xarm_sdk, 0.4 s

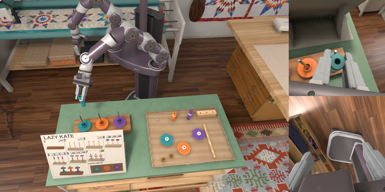R 205 -419 1030, 0 0 -100, -93 -38 0, 94. L 621 -19 1150, 69 16 -71, 24 -97 1, 24. Base. Camera 993 588 2021, -53 -28 -80, -50 87 2
right.set_servo_cartesian([204.6, -419.0, 1030.2, 179.9, -0.1, -67.8])
right.set_gripper_position(850)
left.set_servo_cartesian([620.5, -18.8, 1150.4, 179.1, -45.1, 14.4])
left.set_gripper_position(220)
base.move(0.0, 0.0, 0.0)

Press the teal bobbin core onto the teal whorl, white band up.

right.set_servo_cartesian([204.9, -419.0, 1030.1, 179.9, -0.2, -67.8])
left.set_servo_cartesian([667.6, -10.0, 1134.4, 179.1, -45.1, 14.4])
left.set_gripper_position(7)
base.move(0.1, 0.2, 0.0)
